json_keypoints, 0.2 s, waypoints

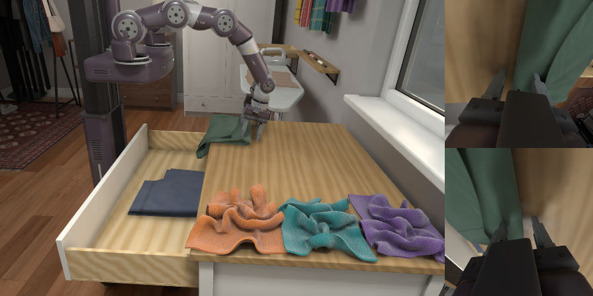R 495 -97 181, -20 0 -98, 98 -1 -20, 53. L 496 57 180, -21 1 -98, -98 1 21, 56. Base. Camera 417 -1274 680, -3 90 -43, 100 5 3
{"right": {"points": [519.1, -96.8, 298.1, 459.1, -96.3, 187.9, 530.8, -96.8, 173.2]}, "left": {"points": [521.3, 56.1, 297.6, 459.3, 57.3, 188.1, 533.3, 56.8, 172.4]}, "base": [0.0, 0.0, 0.000]}

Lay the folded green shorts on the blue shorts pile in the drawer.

{"right": {"points": [519.0, -96.8, 298.2, 459.1, -96.2, 188.0, 530.8, -96.8, 173.4]}, "left": {"points": [520.4, 56.4, 297.9, 458.4, 57.5, 188.4, 532.4, 57.0, 172.6]}, "base": [0.2, 0.0, 0.000]}
